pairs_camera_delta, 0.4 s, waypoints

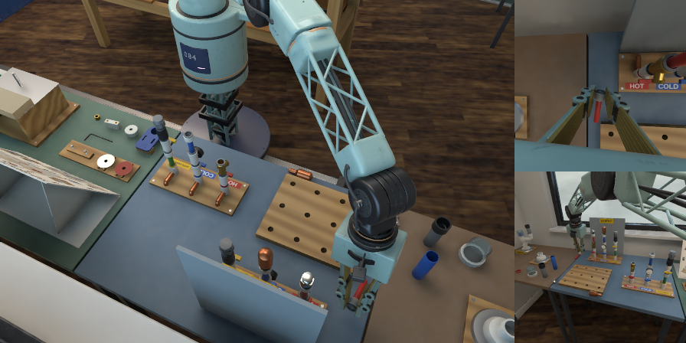R 221 301 884, 2 77 64, -84 -34 43, 25. Base. Camera 977, -2 -60 -80

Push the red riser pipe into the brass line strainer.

position x=-92 y=-135 z=+1 rotation rx=-12.2 ry=-9.3 rz=+23.2 grip=-25
